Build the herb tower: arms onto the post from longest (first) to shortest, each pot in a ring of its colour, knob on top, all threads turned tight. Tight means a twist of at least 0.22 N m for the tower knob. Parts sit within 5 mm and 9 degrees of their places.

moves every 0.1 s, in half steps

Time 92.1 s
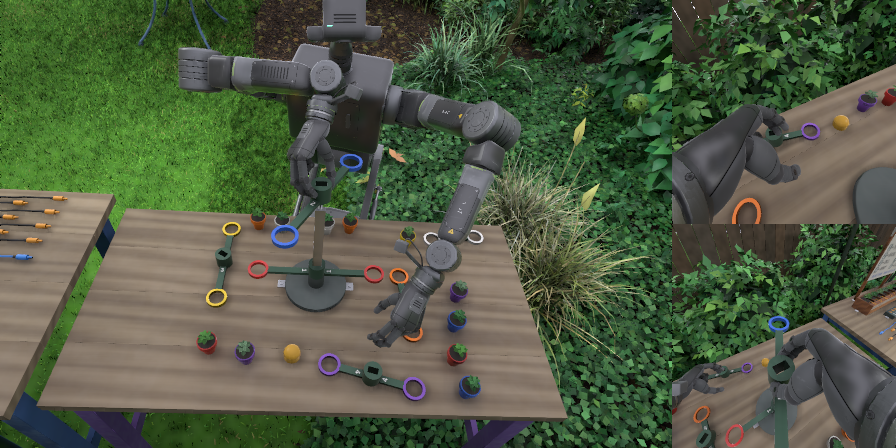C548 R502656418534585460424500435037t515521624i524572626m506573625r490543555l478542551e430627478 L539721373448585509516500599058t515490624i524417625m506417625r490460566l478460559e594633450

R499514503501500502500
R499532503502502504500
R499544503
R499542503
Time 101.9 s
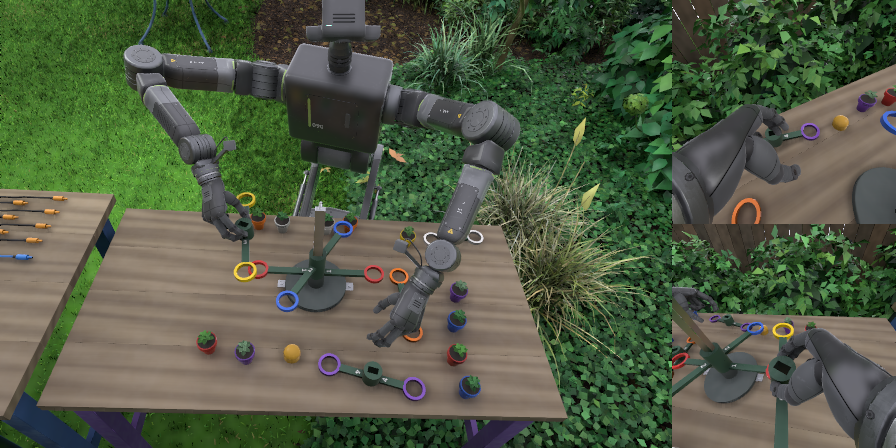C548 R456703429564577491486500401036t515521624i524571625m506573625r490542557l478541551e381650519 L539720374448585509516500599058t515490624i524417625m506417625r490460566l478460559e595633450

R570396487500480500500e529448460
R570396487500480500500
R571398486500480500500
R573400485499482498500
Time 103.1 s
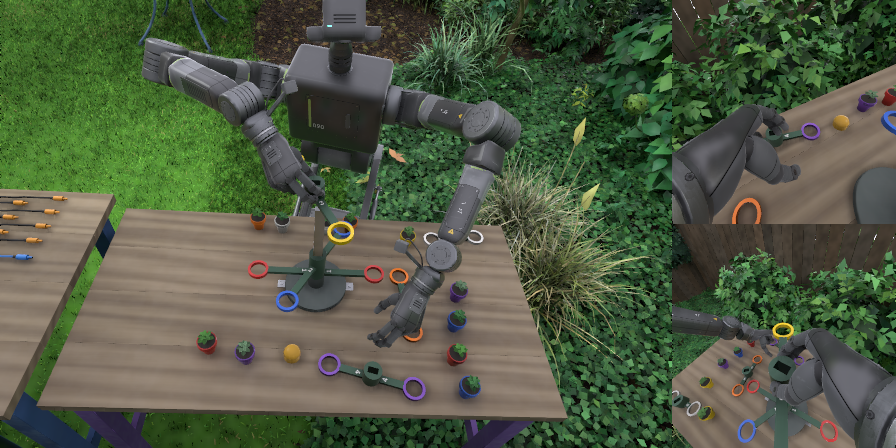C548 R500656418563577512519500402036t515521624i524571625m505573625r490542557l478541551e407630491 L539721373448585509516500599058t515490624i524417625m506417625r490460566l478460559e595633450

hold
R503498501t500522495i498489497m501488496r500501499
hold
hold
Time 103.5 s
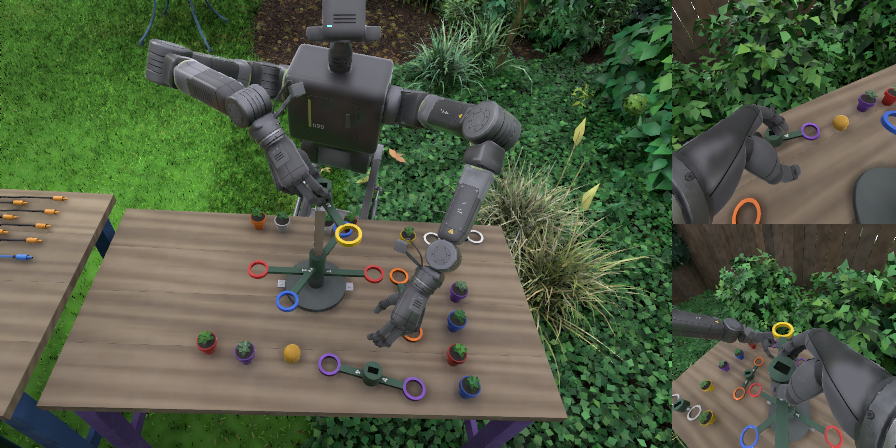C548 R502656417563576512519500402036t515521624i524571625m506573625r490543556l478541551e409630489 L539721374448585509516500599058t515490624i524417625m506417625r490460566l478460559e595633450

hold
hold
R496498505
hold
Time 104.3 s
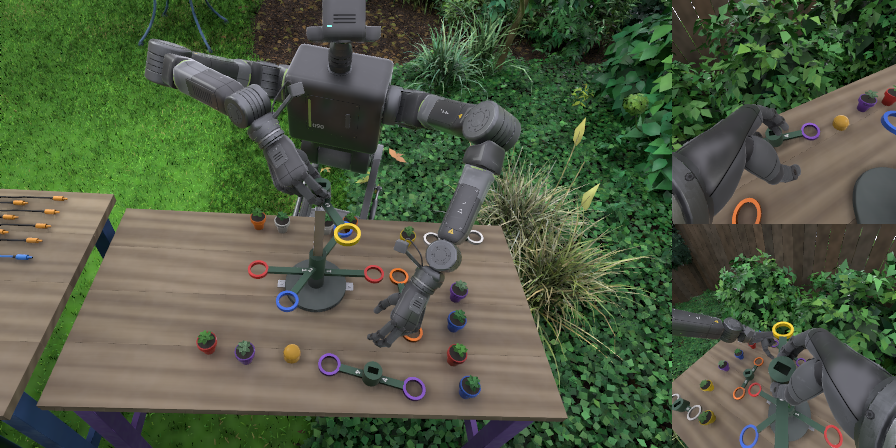C548 R502656417563576512519500402036t515520624i524570625m507573625r490543556l478541551e409630489 L539721373448585509516500599058t515490624i524417625m506417625r490460566l478460559e595633450

R499502503501498506500
R502510504501496511500
R504522503499496512500
R504534503500496509500e509502491
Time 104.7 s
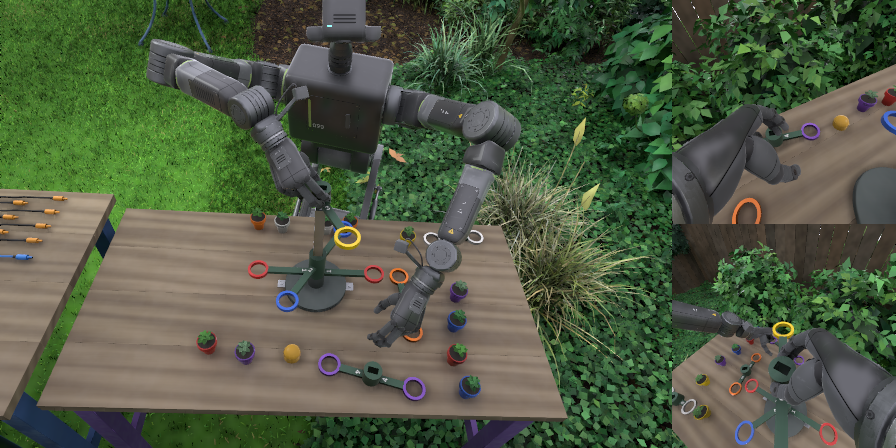C548 R502660417558580513521501402036t515520624i524570625m507573625r490543556l478541551e410630488 L539721373448585509516500599058t515490624i524417625m506417625r490460566l478460559e595633450

R502538504e505504493
R501532502
R499526503
R497518504
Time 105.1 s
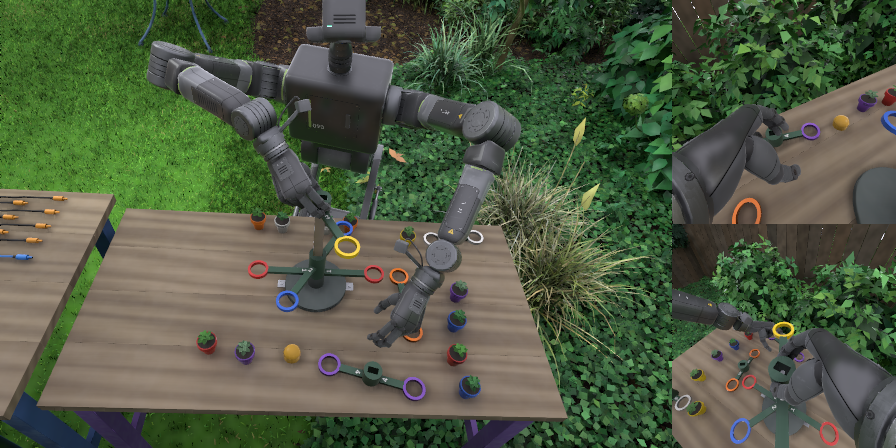C548 R503666417557581514521502402036t515521624i524571625m507573625r490543556l478541551e411631487 L539721373448585509516500599058t515490624i524417625m506417625r490460566l478460559e595633450

R497510504
hold
hold
hold
R500514504
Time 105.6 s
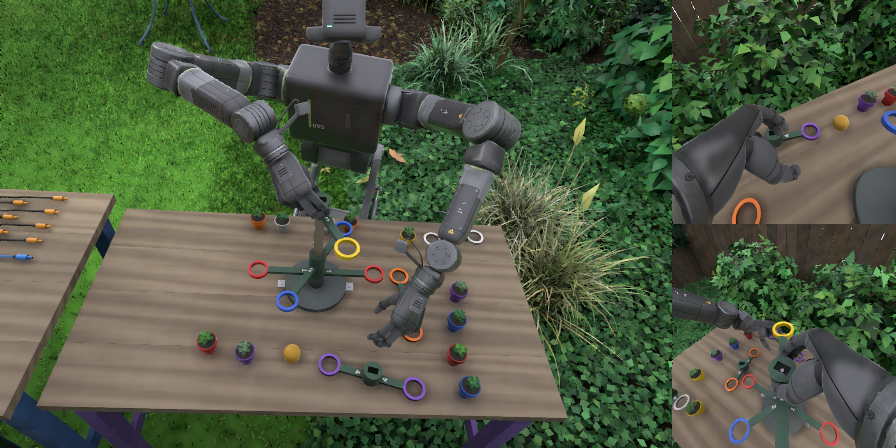C548 R502667417557581514521502402036t515521624i524571625m507573625r490543556l478541551e410631487 L539721373448585509516500599058t515490624i524417625m506417625r490460566l478460559e595633450

R499534503499498498500
R497556504
R497570504
R497580504e496526488
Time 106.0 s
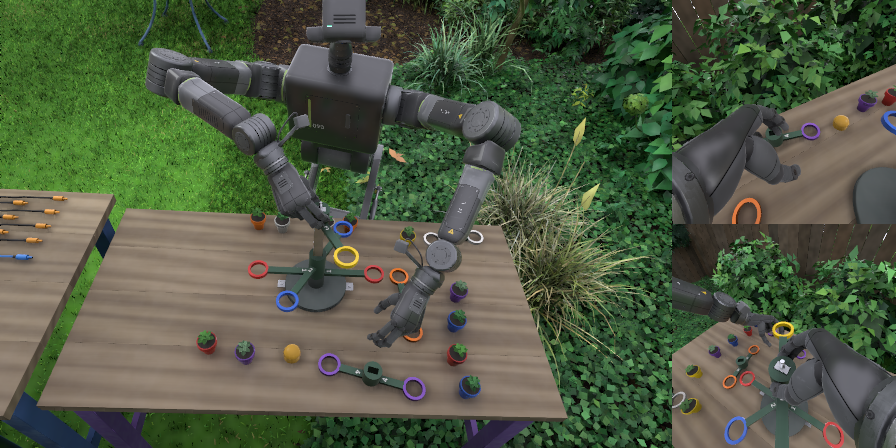C548 R502677417558581514522501403036t515521624i524571625m507573625r490543556l478541551e409635486 L539721373448585509516500599058t515490624i524417625m506417625r490460566l478460559e595633450

R499586503e502524486
R499588503
R500586504
R497582504
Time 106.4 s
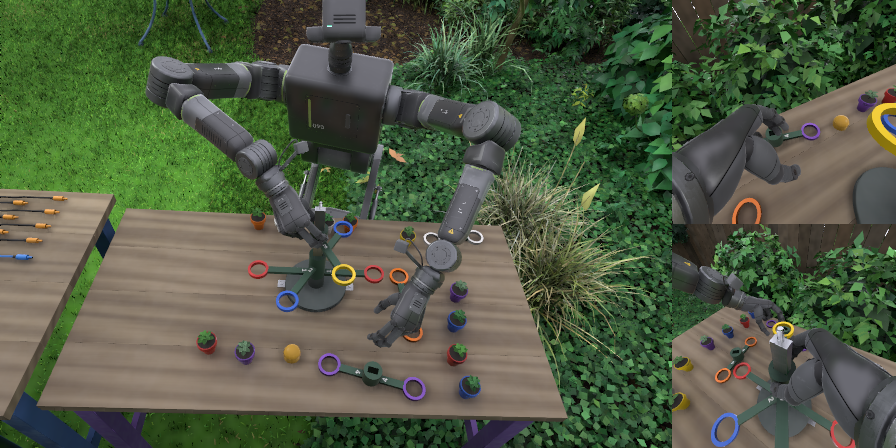C548 R502691417558580514522501403036t515521624i524571625m507573625r490543556l478541551e409640484 L539721373448585509516500599058t515490624i524417625m506417625r490460566l478460559e595633450

R499570503
R499552503
R500534504e507506492
hold
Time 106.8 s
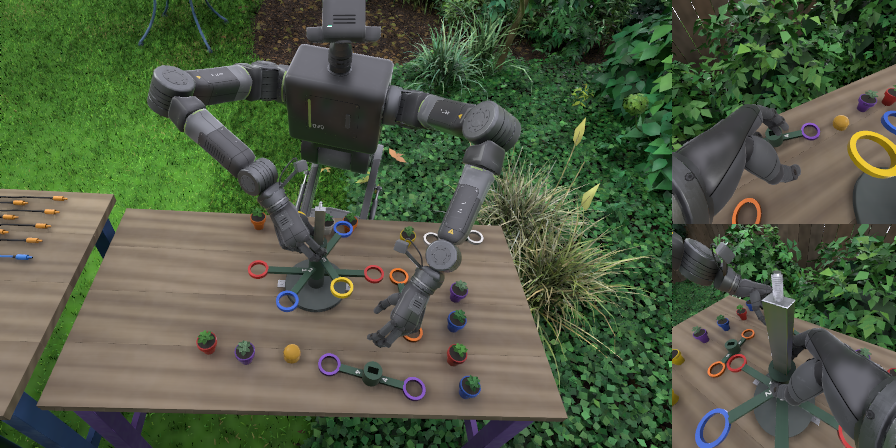C548 R502705417558580514522501403036t515521624i524571625m507573625r490543556l478541551e410644481 L539721373448585509516500599058t515490624i524417625m506417625r490460566l478460559e595633450

R497504504
hold
Rt504523494m499488497
hold
R500500504t501512498i499495499m500494499
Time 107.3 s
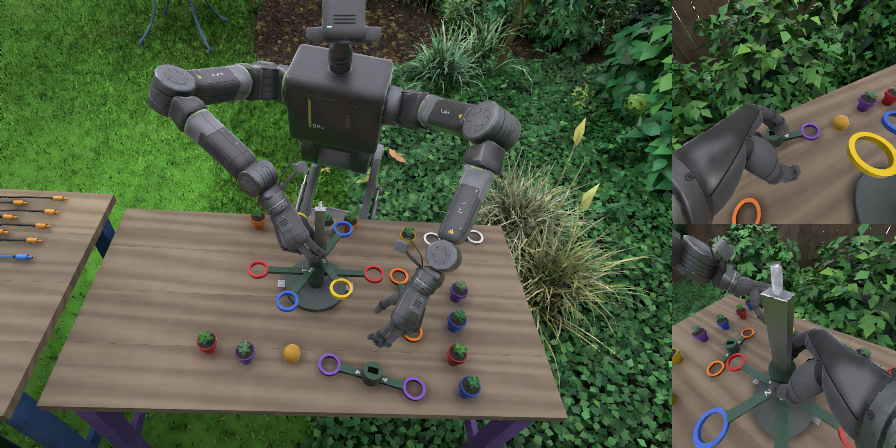C548 R502706417558581514522501403036t515521624i524571625m506573625r490543556l478541551e410643481 L539721373448585509516500599058t515490624i524417625m506417625r490460566l478460559e595633450

R500502504t499500500i500499500m501500500
Rt499499500i500501500m501501500
Rt500498500i500501500m500501500
R499500503t500498500i500502500m500501500
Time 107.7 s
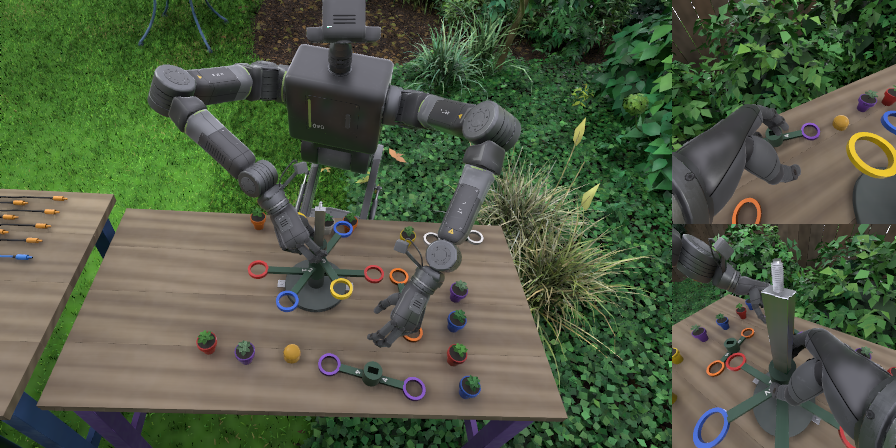C548 R502706417558581514522501403040t515519624i524573625m507575625r490543556l478541551e410643481 L539721373448585509516500599058t515490624i524417625m506417625r490460566l478460559e595633450

Rt500497500i500502500m500502500
Rt500492500i500509500m500509500r500499504l500499503
Ri500509500m499508500
Rm499505500r500498507l501498506
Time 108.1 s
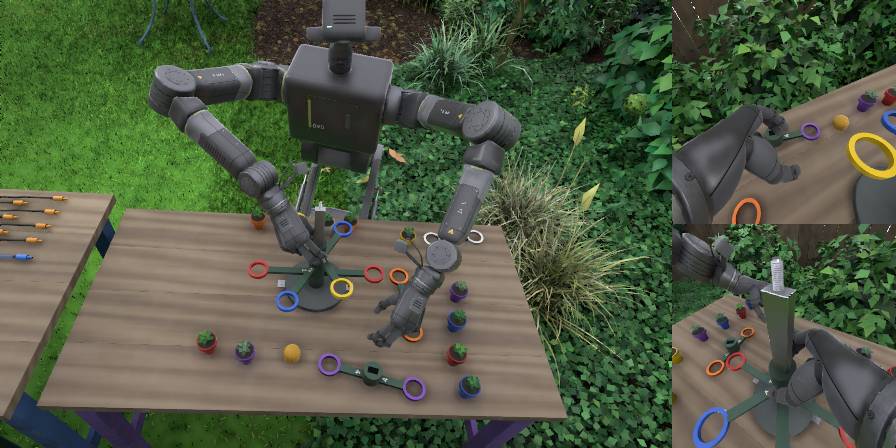C548 R502706417558581514522501403055t515512624i524581625m507583625r490542559l478541553e410643481 L539721373448585509516500599058t515490624i524417625m506417625r490460566l478460559e595633450

Rl500499504
R491498496500502500500r500501503l500500502 L505490506
R475502482499508503500r500500502l500500502 L516476514497500499500
R453506466498514505500r500500502l501499502 L535462525495498498500
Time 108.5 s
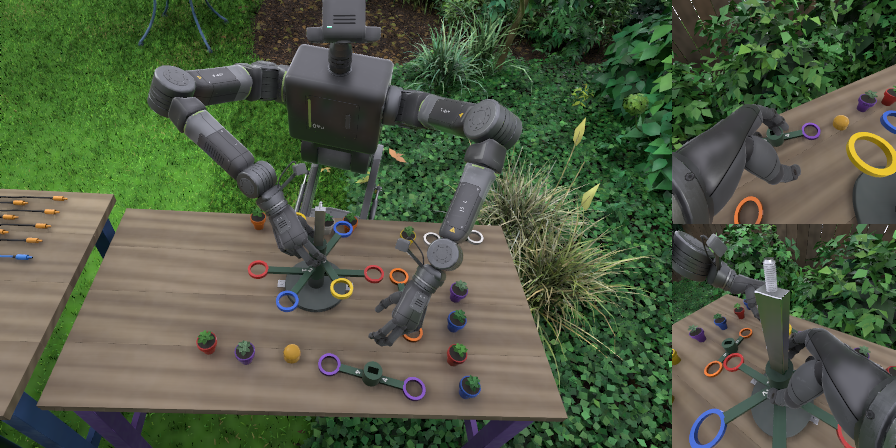C548 R501707416557581513521501402058t515510624i524583625m506584625r490541564l478540557e410644481 L540719374448585508516500599058t515490624i524417625m506417625r490460566l478460559e596632451

R433508449498522510500l501499502 L554454540493496495500
R419510438497528513500r500499501 L570448549489496492500
R412512430498534514500e511480499 L578442555486496489500
R409514428498536514500 L583438556483496489500
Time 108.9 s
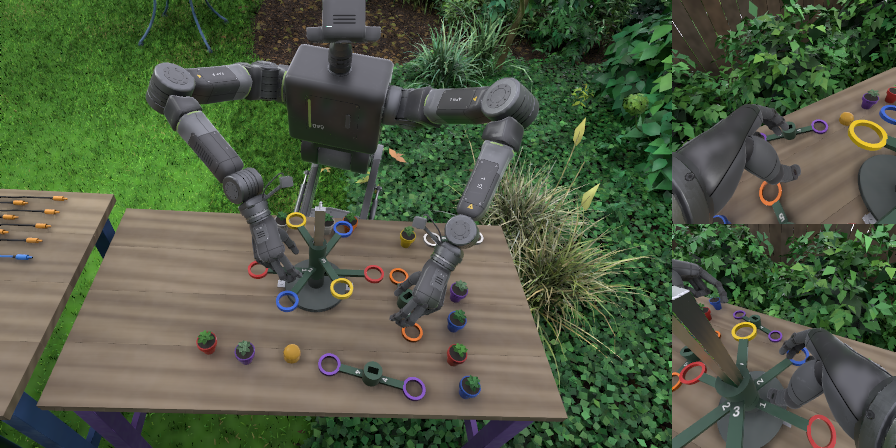C548 R486709404553585503504501400058t515510624i524583625m506584625r490540566l479539559e409642482 L553710382452588501514507599058t515490624i524417625m506417625r490460566l478460559e607624463

R408512426499536516500 L583436556483496489500
R411516429499532516500e510520484 L585438555483496489500
R415514431500528513500e505530484 L584436554481496489500
R427512441500520509500 L582434554480496488500
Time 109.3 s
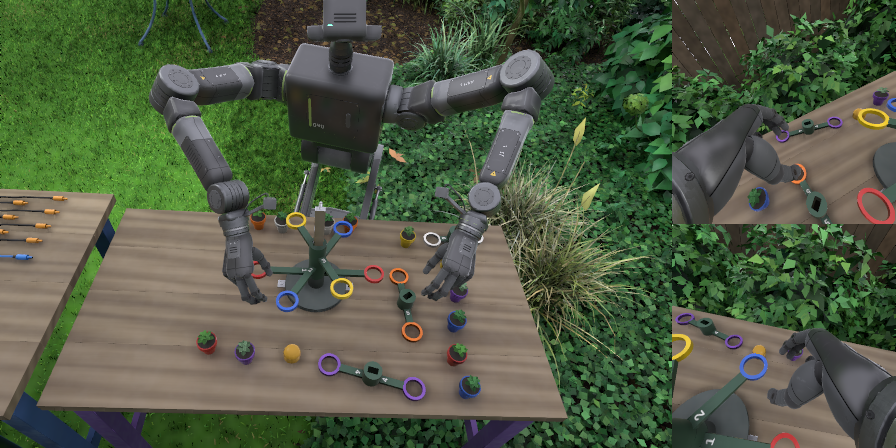C548 R470713389544590493482501402058t515510624i524583625m506584625r490540566l479539559e411644480 L569699392458590488511518598058t515490624i524417625m506417625r490460566l478460559e618617481

R443506455498512505500 L582432554480496488500
R464502474499504503500 L583432556480496488500
L585434555481498489500
L584436554481498489500
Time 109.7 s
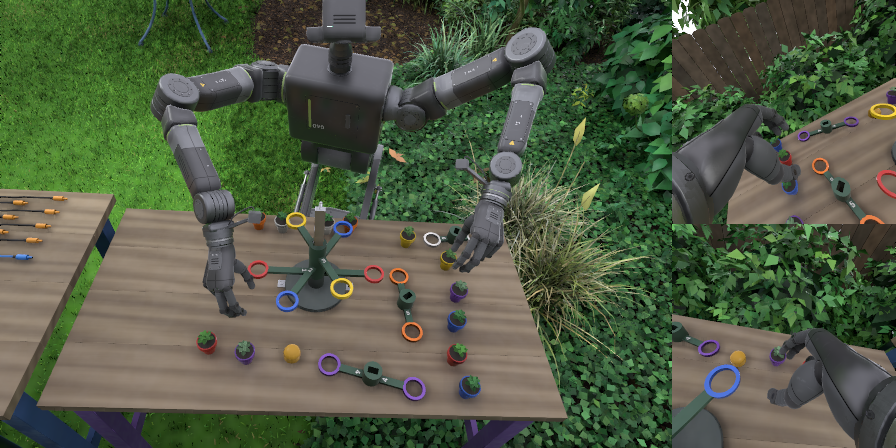C548 R461714383541591491477500403058t515510624i524583625m506584625r490540566l479539559e412648478 L585686402465590475511530595058t515490624i524417625m506417625r490460566l478460559e625614502

L586434553483498489500
L582438550484498490500
L577440548486500491500
L564450541490500494500
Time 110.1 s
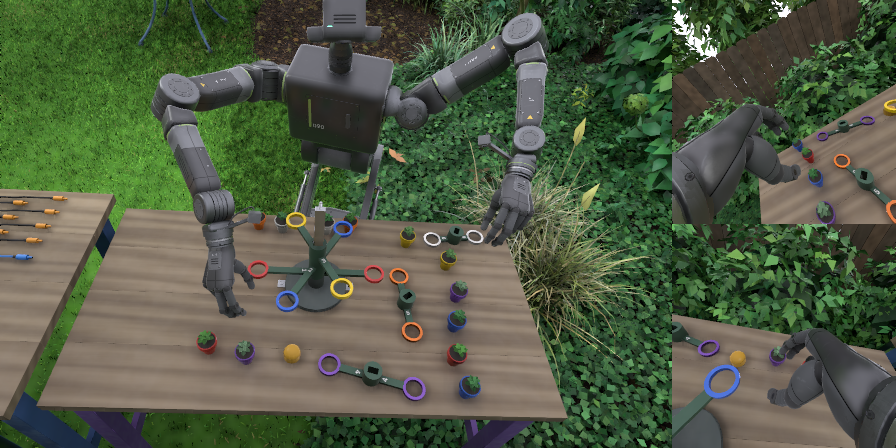C548 R462714383541591491478500403058t515510624i524583625m506584625r490540566l479539559e412648478 L601675411470589465512540591058t515490624i524417625m506417625r490460566l478460559e626614521

L548460532
L530474518
L514486509
hold
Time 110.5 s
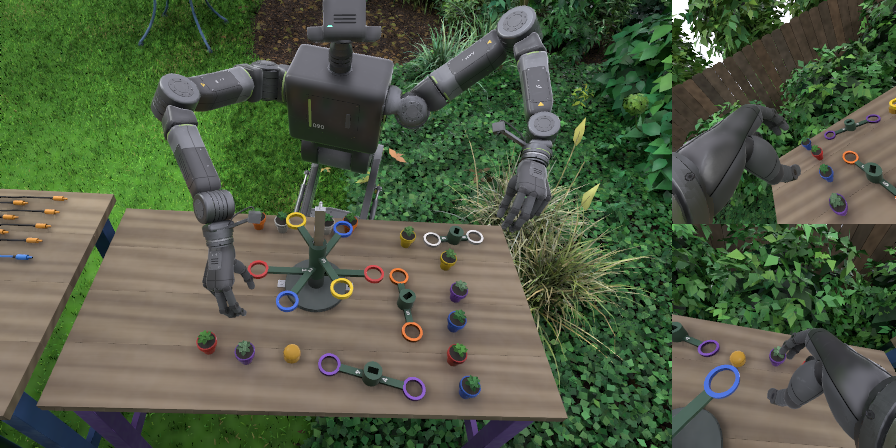C548 R462714383541591491477500403058t515510624i524583625m506584625r490540566l479539559e412648478 L607670415472589463512542590058t515490624i524417625m506417625r490460566l478460559e625612527

hold
hold
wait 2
R498498501 L496496505
hold
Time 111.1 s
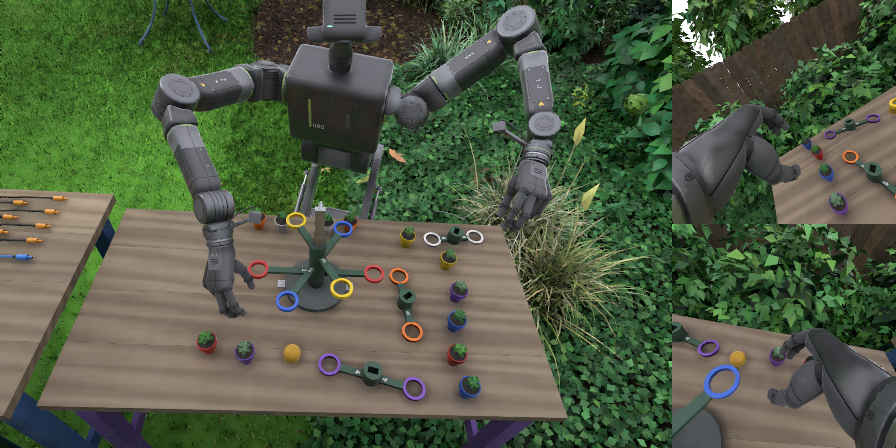C548 R462714383541591491477500403058t515510624i524583625m506584625r490540566l479539559e412648478 L607670415472589463512541590058t515490624i524417625m506417625r490460566l478460559e624612527

hold
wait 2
L500496500
L506496495497498504500
L514494488492494506500
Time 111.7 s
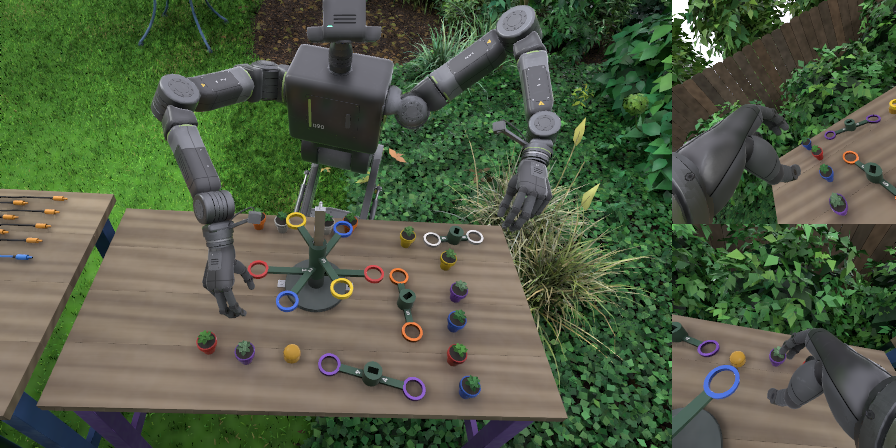C548 R462714383541591491477500403058t515510624i524583625m506584625r490540566l479539559e412648478 L608669414472588463512542590058t515490624i524417625m506417625r490460566l478460559e625613527

L524494481489490510500
L533492472486488512500
L542494463485486514500
L548500457482482518500e545560483
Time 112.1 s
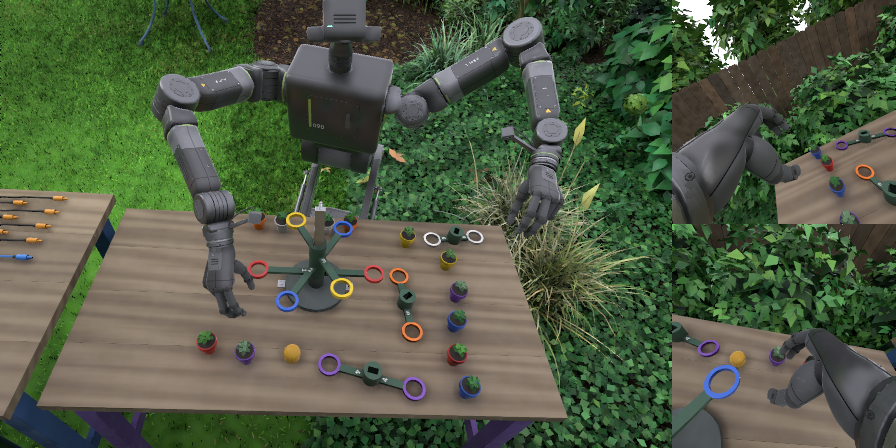C548 R462714383541591491478500403058t515510624i524583625m506584625r490540566l479539559e412648478 L614668409468583453502550587058t515490624i524417625m506417625r490460566l478460559e631620527

L552508453484480522500
L556518447485476523500
L557530441488474524500
L550542436490474525500
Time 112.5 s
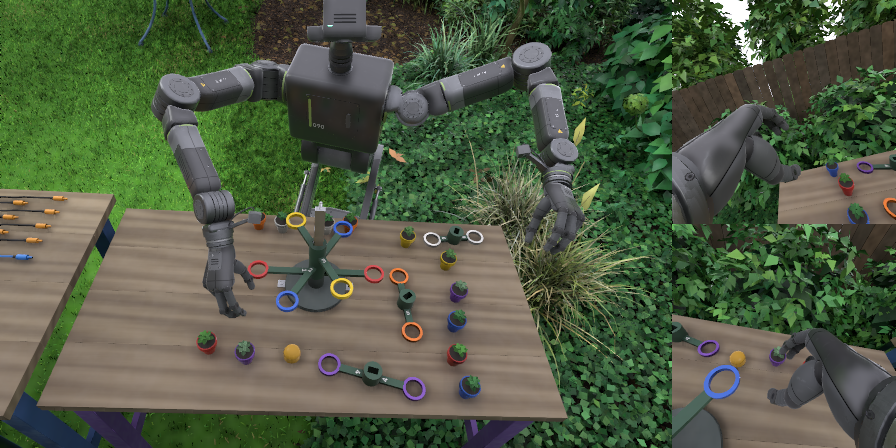C548 R462714383541591491478500403058t515510624i524583625m506584625r490540566l479539559e412648478 L625672398464572441481557580058t515490624i524417625m506417625r490460566l478460559e640635522

L540556430496476527500
L526570424502478526500
L505580419508482525500e515600425
L480588418513486525500e505604414
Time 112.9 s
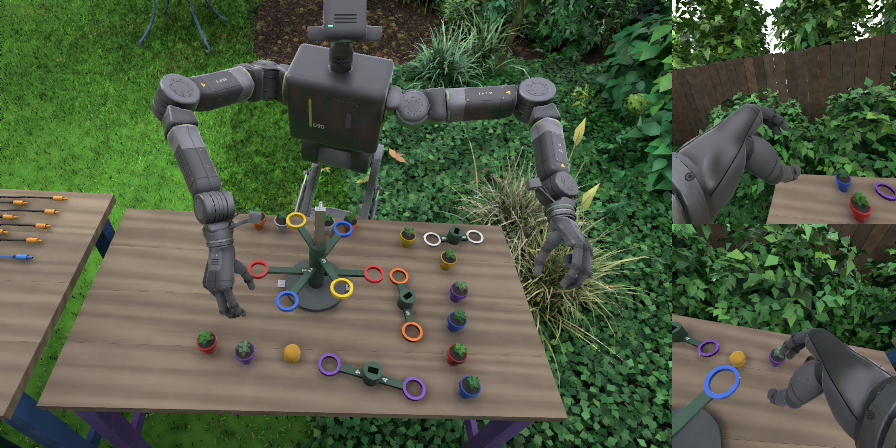C548 R462714382541591491477500403058t515510624i524583625m506584625r490540566l479539559e412648478 L631684384461566436461551576058t515490624i524417625m506417625r490460566l478460559e646653510

L452594412519490524500e494606402
L425596411523498522500e478596392
L403584417524504517500e466578391
L377574424525510514500e454566389
